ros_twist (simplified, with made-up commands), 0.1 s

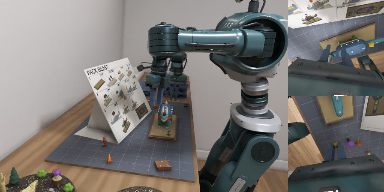R 299 -191 91, 0 0 -100, 100 -2 0, 11. L 366 59 135, 1 -1 -100, -53 -85 1, 35. Base. Camera 281 1112 461, 12 -95 -28, -99 -15 7

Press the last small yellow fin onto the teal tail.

right_twist: {linear: {x: 0.066, y: 0.230, z: 0.068}, angular: {x: 0.00, y: 0.01, z: 0.11}}
right_gripper: {position: 0.000}
left_twist: {linear: {x: 0.034, y: 0.204, z: -0.048}, angular: {x: -0.02, y: -0.02, z: 1.71}}
left_gripper: {position: 0.035}
cmd_vel: {linear: {x: 0.000, y: 0.000}, angular: {z: 0.00}}
